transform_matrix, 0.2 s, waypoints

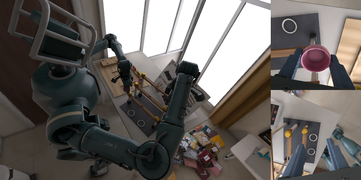R 458 -218 379, 1 0 -100, -71 -70 0, 41. L 345 106 179, 8 1 -100, -8 100 0, 51. Base. Camera 158 -492 869, 26 62 -74, 95 -31 8
right matrix: 0.701 -0.713 0.006 0.458 -0.713 -0.701 -0.002 -0.218 0.005 -0.003 -1.000 0.379; gripper: 0.041
left matrix: -0.994 -0.079 0.079 0.345 -0.079 0.997 0.008 0.106 -0.079 0.002 -0.997 0.179; gripper: 0.051
base: 0.000 0.000 0.000

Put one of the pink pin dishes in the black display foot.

right matrix: 0.701 -0.713 0.006 0.458 -0.713 -0.701 -0.001 -0.218 0.005 -0.003 -1.000 0.379
left matrix: -0.969 -0.234 0.074 0.342 -0.234 0.972 0.012 0.056 -0.075 -0.006 -0.997 0.166; gripper: 0.047
